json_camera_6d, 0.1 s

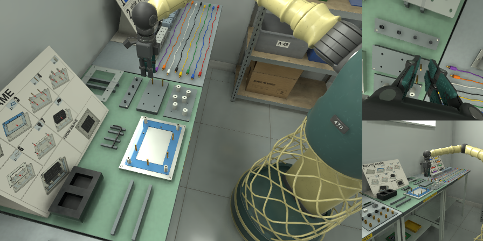R -136 -206 962, -6 63 77, 22 -75 63, 22. Base. Camera 1568, 6 -63 -77
{"arm": {"position": [-0.136, -0.206, 0.962], "rotation": [-0.974, -0.205, 0.096, 0.219, -0.746, 0.629], "gripper": 0.022}, "base": [0.000, 0.000, 0.000]}

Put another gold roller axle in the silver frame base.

{"arm": {"position": [-0.137, -0.203, 0.965], "rotation": [-0.974, -0.208, 0.093, 0.219, -0.750, 0.624], "gripper": 0.022}, "base": [0.000, 0.000, 0.000]}
